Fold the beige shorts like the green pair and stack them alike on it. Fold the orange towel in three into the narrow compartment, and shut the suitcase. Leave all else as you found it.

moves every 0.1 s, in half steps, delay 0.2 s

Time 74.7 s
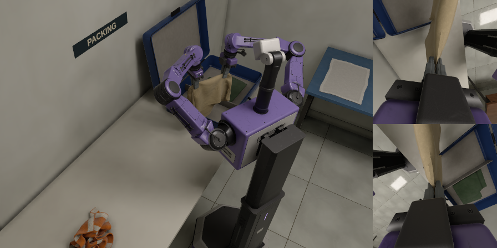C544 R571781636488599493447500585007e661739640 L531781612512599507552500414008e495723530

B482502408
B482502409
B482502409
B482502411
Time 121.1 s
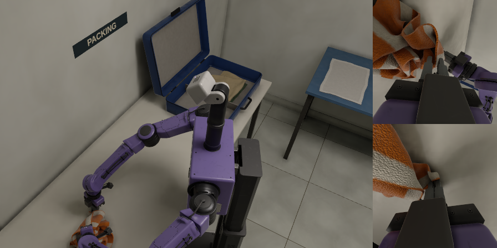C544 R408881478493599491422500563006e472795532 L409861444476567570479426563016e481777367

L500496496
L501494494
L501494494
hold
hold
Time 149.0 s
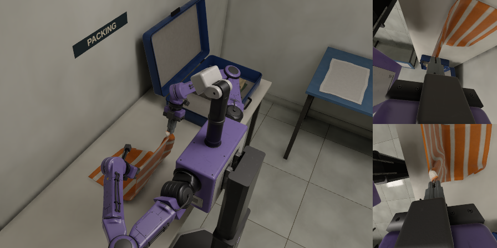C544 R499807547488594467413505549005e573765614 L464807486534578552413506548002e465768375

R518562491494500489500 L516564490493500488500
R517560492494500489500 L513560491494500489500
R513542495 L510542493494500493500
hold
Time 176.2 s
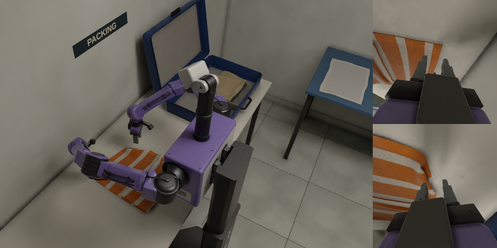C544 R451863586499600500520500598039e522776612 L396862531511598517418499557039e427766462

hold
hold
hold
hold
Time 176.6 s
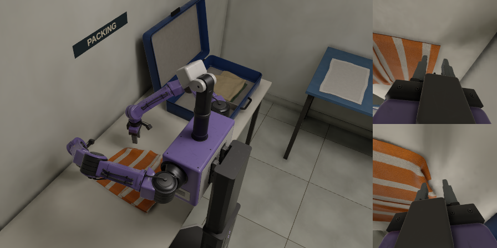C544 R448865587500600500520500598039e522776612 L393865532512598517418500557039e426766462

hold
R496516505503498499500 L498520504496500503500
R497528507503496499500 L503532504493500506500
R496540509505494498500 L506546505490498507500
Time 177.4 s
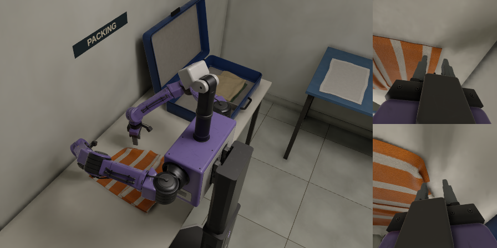C544 R448871589501600503517497599039e519779610 L395872533508599511418500557039e429771469

R497540492e486526487 L502528501
R500534491e493524490 L500520500
R500522491 L502518501
R500516496 L500520500
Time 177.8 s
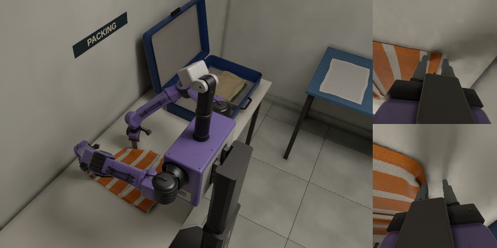C544 R447879589501600505514495599039e516783608 L395878533505600507417500556039e430776472

R500512496 L500518500
R501510498 L500514500
hold
hold
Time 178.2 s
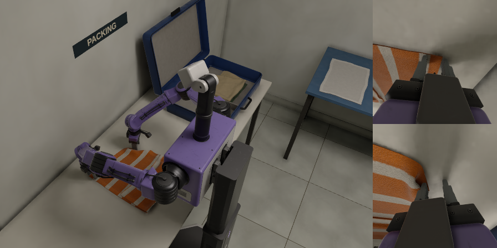C544 R447881588501600505514495599039e516784607 L395881533505600507417500556039e431778473

hold
R498510508501484498500
R495510515501470498500
R491510524501458498500 L500510500500500500500
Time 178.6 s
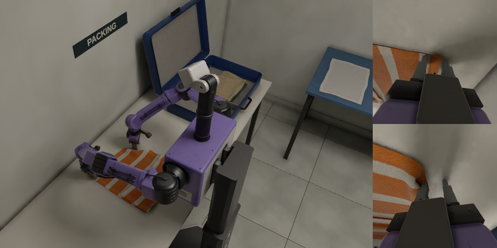C544 R447881588500600505513495599039e516784607 L395881533505600507417500556039e431778473

R489510528501456498500
R488510530501454498500e503512499
R486510529503454499500e501512498
R485508526503454499500e499512497
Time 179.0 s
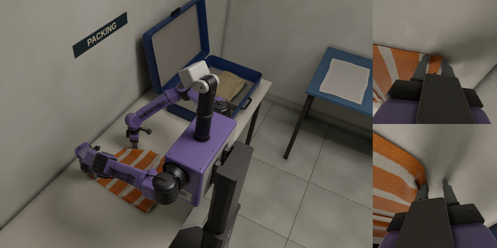C544 R445881591499600504488496599039e516785607 L395881533505600507417500556039e431778474

R484508525503454499500e498512495
R480510524503454499500
R480510524502454501500
R479508521502454501500
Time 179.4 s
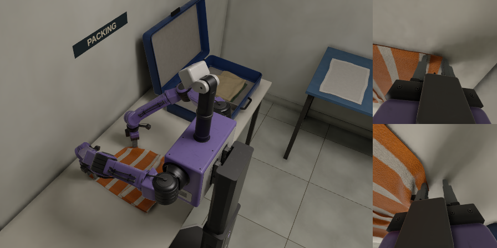C544 R443881594499600504465496593039e516786607 L395881533505600507417500556039e431778473

R477508520502454501500
R476510518503454499500
R475510515503454499500
R476508513502454501500e488516488
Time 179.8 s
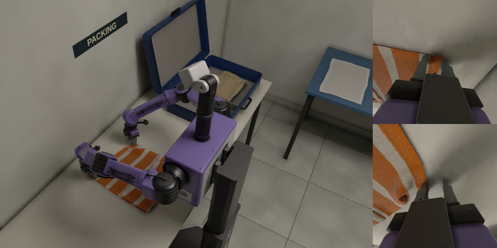C544 R439881598497600503438496579039e514788605 L395881533505600507417500556039e431778474

R477508511502456501500e494518489
R482510509502468501500e495514491
hold
hold
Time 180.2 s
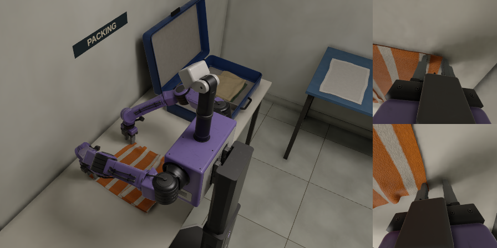C544 R436881599497600502421496561039e513790603 L395881533505600507417500556039e431778474

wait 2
R498498504
R499490502
R511488492497500501500
R521492479491500500500
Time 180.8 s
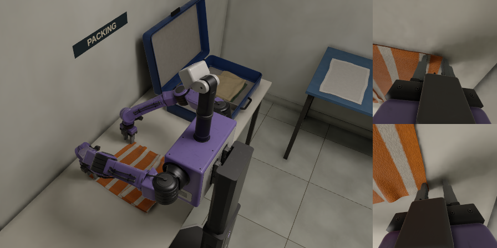C544 R435880600497600503419496559039e512789603 L395881533505600507417500556039e431778473

R531498471487500500500
R532502469487500500500
R524508478489500499500
R511512490
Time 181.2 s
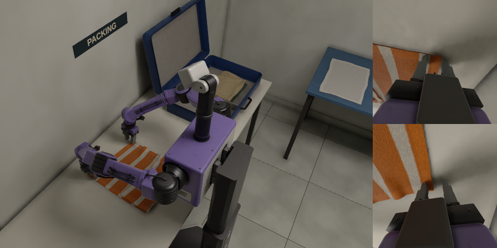C544 R439879596496600498419498559039e517788607 L395881533505600507417501556039e431778473

R502516496
R498516499
R498512499
R498510499
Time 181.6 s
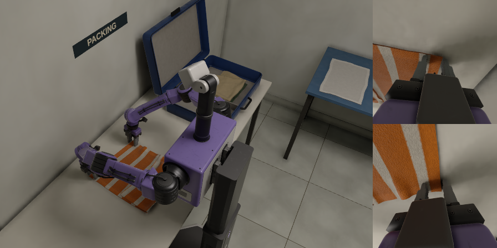C544 R441881594496600494419500559039e517788607 L395881533505600507417501556039e431778473

hold
hold
R497510501500500500495 L500510500500500500495
hold
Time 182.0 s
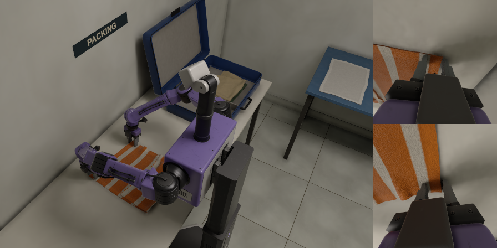C544 R441881594497600494419501559039e517789607 L395881533505600507417500556039e431778474

R497510501499500502497
hold
R496510503501500503496 L497510501500500500493
hold
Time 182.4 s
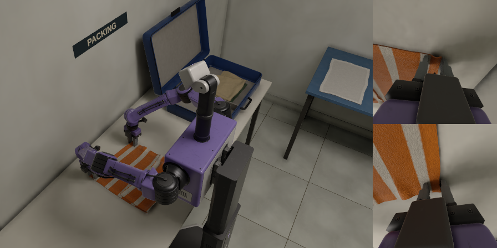C544 R441881594496600494419501559031e517789607 L395881533505600507417500556034e431778474

R496510503502500501497
hold
R496510503500500500495 L497510501500500500493
Re501510498
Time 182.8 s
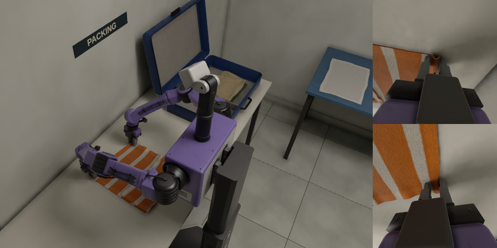C544 R441881594496600495419500559025e517789607 L395881533505600507417500556027e431778474

hold
R496510503
R496510503500500500494 L496510500502500501493
L495510502
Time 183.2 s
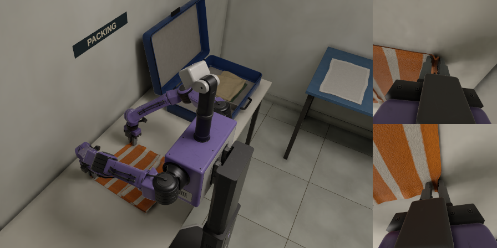C544 R441881594496600494419500559020e517789607 L395881533505600507417501556020e432778474

R496510503500500500497
hold
R496510503500500500495 L497510501501500498495
R496510503
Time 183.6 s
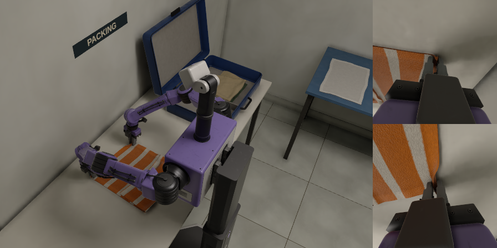C544 R441881594496600494419500559013e517789607 L395881533505600507417500556013e431778474

hold
L497510501
L497510501500500500495
hold
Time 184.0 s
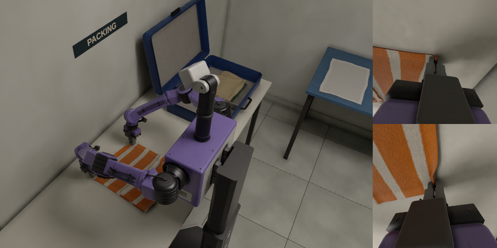C544 R441881594496600494419500559008e517789607 L395881533505600507417500556008e431778474

R496510503 L497510501
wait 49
R497508501 L497506501
R497506501 L497504501
R497504501 L497502501
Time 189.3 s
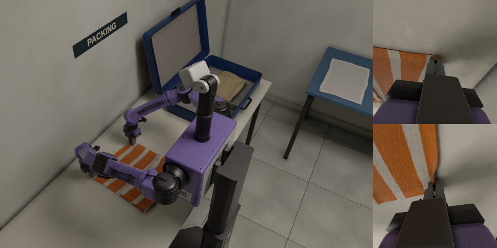C544 R441881594496600494419500559008e517789607 L395881533505600507417500556004e431779474

R499500502 L497498501
R503486499 L501486498
R506472496500500500495 L506472496
R509460495 L510460493e487460481
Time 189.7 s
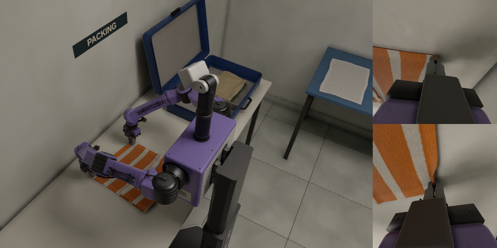C544 R440880594497600494419501559007e517789607 L394881534505600507417500556004e431778473

R511460494 L510458493
R508470497 L509470495
R504486497 L504484497
hold
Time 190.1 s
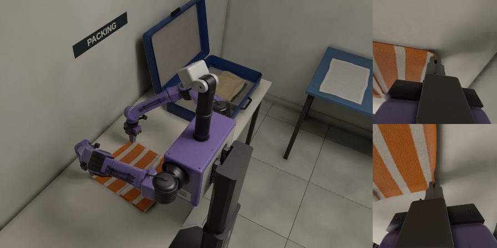C544 R442874593496600494419500559003e520785610 L396874533505600507417500556004e429771470

hold
hold
hold
L502500501500502500500
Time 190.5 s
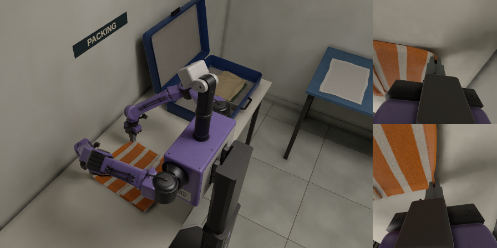C544 R442873593497600494419501559003e520784610 L396873533505600507417500556004e429770470

hold
hold
hold
hold
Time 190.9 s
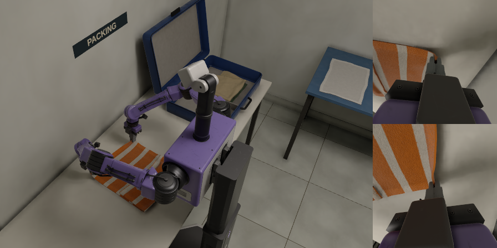C544 R442873593496600494419500559003e520784610 L396873533505600507417500556004e429770470

R510480493504500506500e522494515 L508482493505500504500
R517462488505500513500 L515464487509502509500
R524444482507500519500 L521448483514502513500
R527440480507498519500 L525444481516502514500
R527442480509498519500 L525446481516502514500
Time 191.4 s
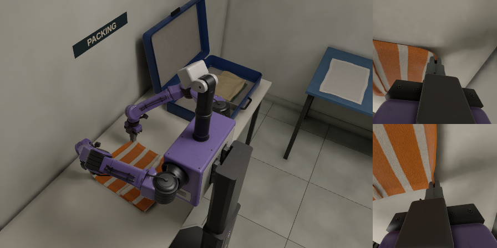C544 R443871593493600496419497559003e522783612 L397871532503599510417497556004e428766468

R525444481509498519500 L525448481516502514500
R529450476510500520500e554484521 L528454478515502516500
R535454472512500521500e553486518 L536458475516502518500e529410489
R544460468516500523500e552490516 L543462469516502523500e549400518
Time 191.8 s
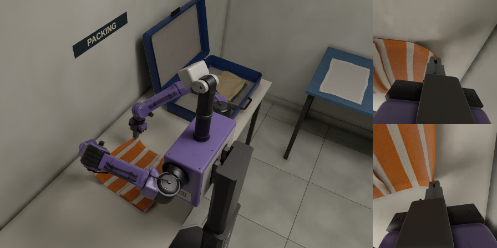C544 R448860589480598501420483557003e533777617 L402861528494598520419484557004e429748460

R547460467518500524500e549488514 L548464469518502524500e584390566
R545460466518500524500e544494510 L548464467516500523500
R541460469516500523500 L540464466517500521500e658416649
R530472479510500516500 L523472475510498516500e626454612
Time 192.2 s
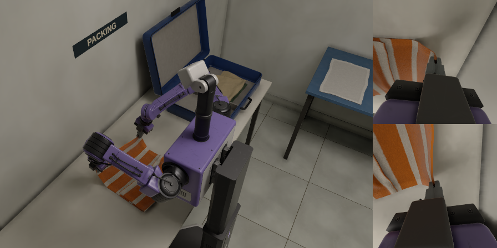C544 R454853584469595509423470556003e540775619 L408855524484594529422470555004e436735463

L509484486507498510500e570486557
Le523498517
hold
hold
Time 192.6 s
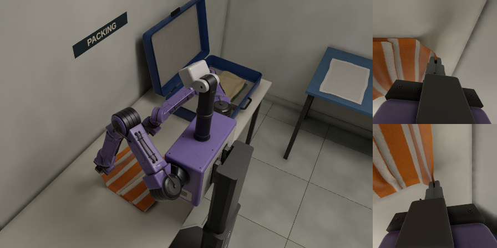C544 R460848580459590516427458553003e546775620 L414850519474590535426458552004e458724482

hold
hold
R504500502 L503498504
L501498503
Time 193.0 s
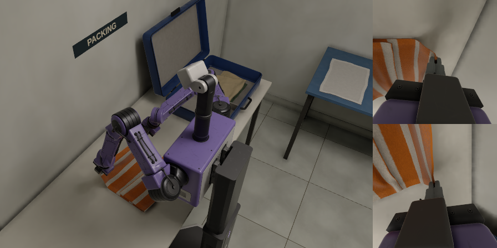C544 R459848579460590516426458553003e546775620 L413850519474590535426458552004e458724482

R502502501502500501500
hold
hold
hold
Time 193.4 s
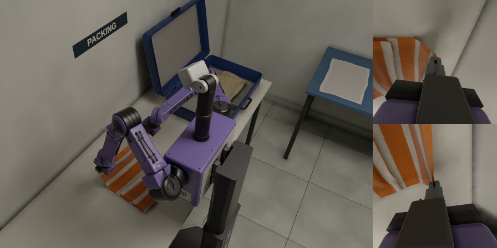C544 R460848580460590516426458553003e546775620 L413850520474590535426458552004e458724482

hold
hold
B498500500
B488500500
B472500500
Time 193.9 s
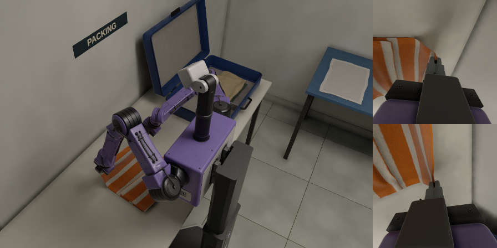C544 R460848580459590516426457553003e546775620 L413850520474590535426458552004e458724482

L505496498501500503500 B456500500
B446500500
B440500500
R504496497 B441500500
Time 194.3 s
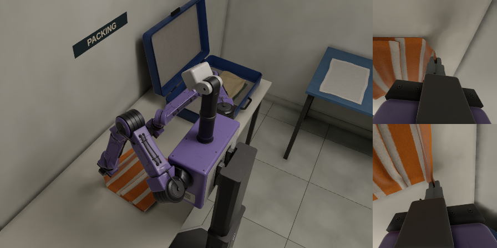C544 R470849574460590516426458553003e559775613 L423850514474590535425459552004e471724476

B447500500
B459500500
B474500500
hold
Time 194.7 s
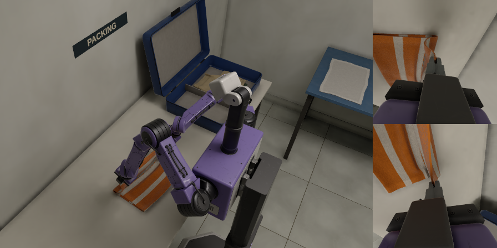C544 R491848562459590516427457553003e578775602 L444849502473590535426457552004e491724466

hold
hold
hold
hold
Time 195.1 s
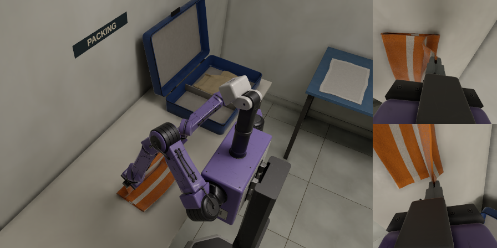C544 R495848560459590516427457553003e581775601 L448849500473590535426457552004e493724464

hold
hold
hold
hold
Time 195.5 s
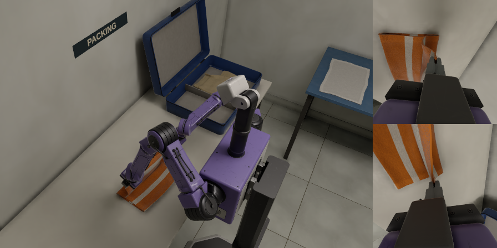C544 R495848560459590516427457553003e580775601 L448849501473590535426458552004e493724464

hold
hold
hold
Le487498485
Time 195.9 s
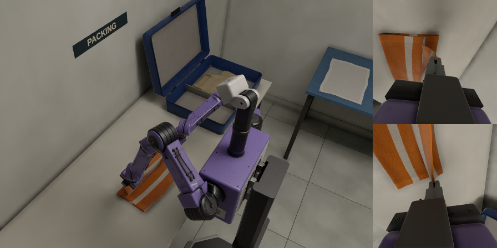C544 R494848561460590516426457553003e580775601 L447850501474590535426458552004e493724464

Le475498473
Le467498462
Le470498466
Le474500470
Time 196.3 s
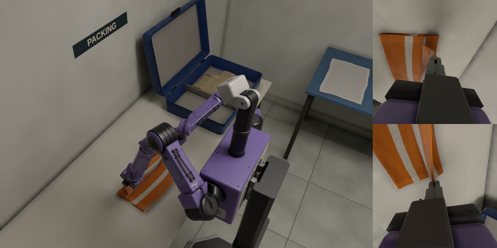C544 R494848561459590516426457553003e580775601 L447850501473590535426458552004e491724462

Le479500475
hold
Le485502480
Le484502482
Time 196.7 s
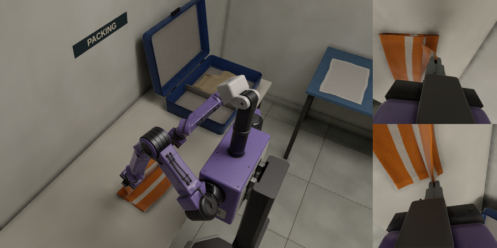C544 R494848561459590516426457553003e580775601 L447850501473590535426458552004e485724456

Le482504478
R507508494503500504500 L508510493503500504500
R518526484506500507500 L518524484506500507500
R531540477508500511500 L531536477508500511500e478522496
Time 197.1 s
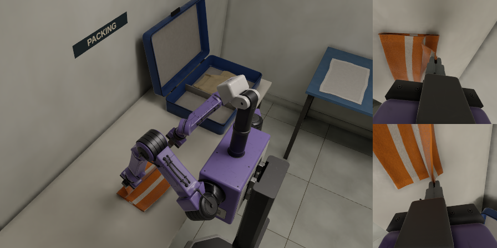C544 R494848561459590516427457553003e580775601 L447850501474590535426458552004e482724453

R537546473507500512500 L535542472509500513500e474528499
R536546470509498513500 L537542473509500513500
R536546470507498512500 L536544470509500513500
R533548471509498513500 L534544474509500513500
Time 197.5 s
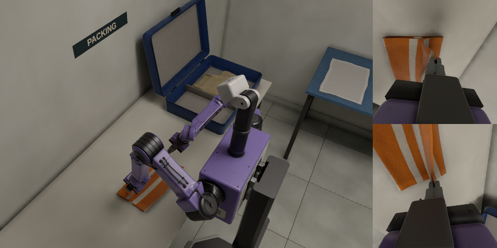C544 R498853558455587520429452551003e581778601 L451855498469587538428452550004e480727452

R532550475507500512500 L532548475509500513500
R531552477509500513500 L528548478509500513500
R529552476509500513500 L526550477509500513500
R529554476509500513500e496552485 L526550477508500515500
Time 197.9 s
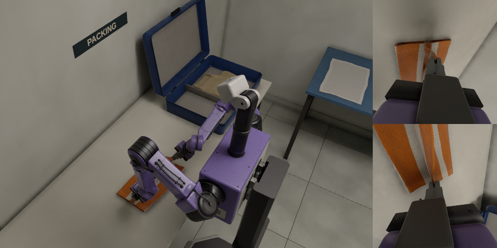C544 R504862553449583523432444548003e581784600 L457863493463582543432445548004e475734454

R529554476509500513500 L526550477508500515500
R525542481507500510500 L521538483507500512500
R517524488504500506500 L513522491506500507500
hold
